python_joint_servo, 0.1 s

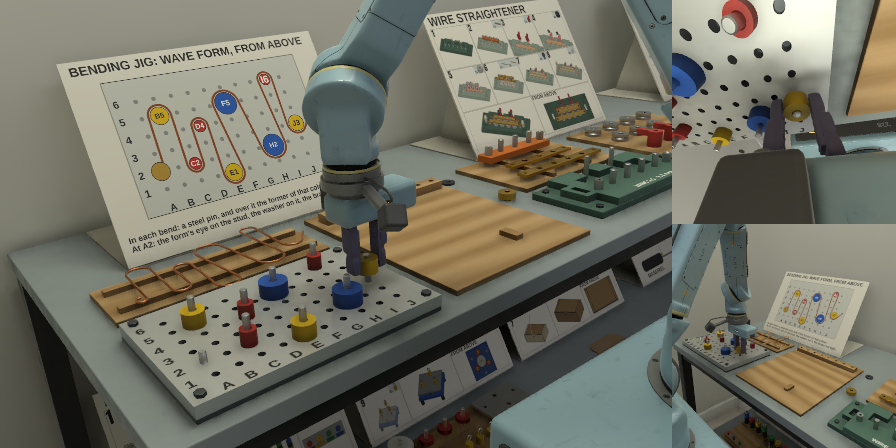R joints -6 27 28 126 -33 38 41, 404 191 48, -1 0 -100, 3 -100 0, 25. Torso joints 458. Camera -156 589 368, 78 -51 -37, -57 -82 -6
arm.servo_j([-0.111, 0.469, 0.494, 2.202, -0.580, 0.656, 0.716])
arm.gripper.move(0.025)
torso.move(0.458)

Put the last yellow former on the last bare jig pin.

arm.servo_j([-0.129, 0.489, 0.470, 2.212, -0.594, 0.619, 0.747])
arm.gripper.move(0.000)
